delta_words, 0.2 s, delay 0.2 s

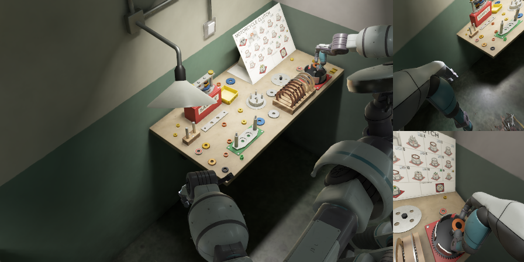R 567 1336 1690, -18 98 1, 7 1 100, 20, tips 24 30 134, 26 84 136, 8 56 79. L -59 1193 727, 15 97 -20, 57 -25 -78, 119, tips 22 14 152, 30 -130 154, 6 -130 154. Base. Camera 1428, -5 73 68, 100 6 0

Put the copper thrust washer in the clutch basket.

R left 3 down 31 away 1 tipnear 1 ccw 1 close 15t500504498i501494498m500499501 L right 0 B500500500
